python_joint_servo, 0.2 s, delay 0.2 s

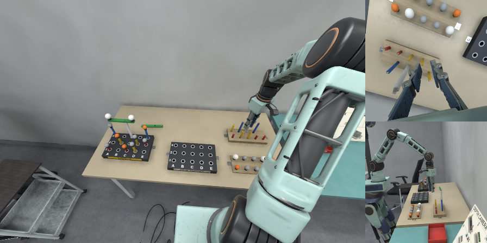R joints 29 38 11 93 -8 51 -50, 523 -190 181, -1 1 -100, -57 82 2, 25. Torso joints 422. Base. Camera -1 140 758, 67 5 -74, 7 -100 0
arm.servo_j([0.510, 0.658, 0.194, 1.631, -0.147, 0.882, -0.870])
arm.gripper.move(0.025)
torso.move(0.422)
base.move(0.000, 0.000, 0.000)

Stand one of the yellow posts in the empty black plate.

arm.servo_j([0.564, 0.818, 0.207, 1.493, -0.201, 0.856, -1.048])
